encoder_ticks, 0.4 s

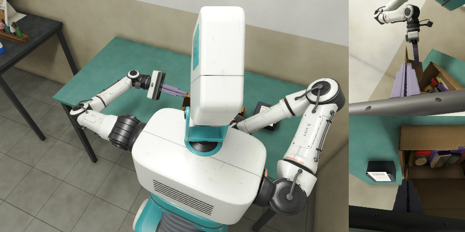R joints 116 9 -127 134 -138 83 146, 449 -61 159, 79 1 -61, 9 99 12, 3. L joints 22 62 -27 93 155 -74 37, 421 194 240, 1 -100 0, -63 -1 -78, 2. Torso joints 368. Base. Camera -290 -77 1018, 58 26 -77, 42 -91 1
3363,2146,598,3572,480,2988,3711,3,2294,2756,1740,3104,3807,1202,2475,2,368,0,0,2048

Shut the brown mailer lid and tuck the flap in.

3366,2162,593,3581,472,2981,3709,22,2292,2754,1740,3102,3809,1201,2475,4,367,0,0,2048
